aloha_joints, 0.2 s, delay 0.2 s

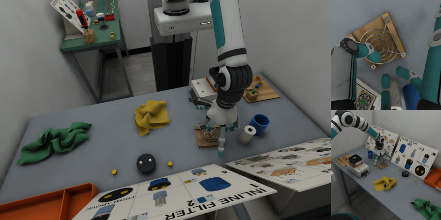R joints 0 54 81 0 45 -90, 685 4 54, 0 0 -100, -1 100 0, 37, tips 0 -26 133, 111 -36 131, 16 22 132, -16 22 133, -111 -36 131. Torso joints 774. Base. Camera 979 -234 578, -64 9 -76, 20 98 -6
[-0.007, 0.948, 1.408, -0.005, 0.785, -1.568, 0.24, 0.000, -0.026, 0.133, 0.111, -0.036, 0.131, 0.016, 0.022, 0.132, -0.016, 0.022, 0.133, -0.111, -0.036, 0.131, 0.774, 0.000, 0.000, 0.000]

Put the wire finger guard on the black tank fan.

[-0.014, 1.019, 1.356, -0.002, 0.763, -1.410, 0.24, 0.000, -0.026, 0.133, 0.113, -0.036, 0.129, 0.015, 0.022, 0.132, -0.016, 0.022, 0.132, -0.113, -0.036, 0.129, 0.774, 0.000, 0.000, 0.000]
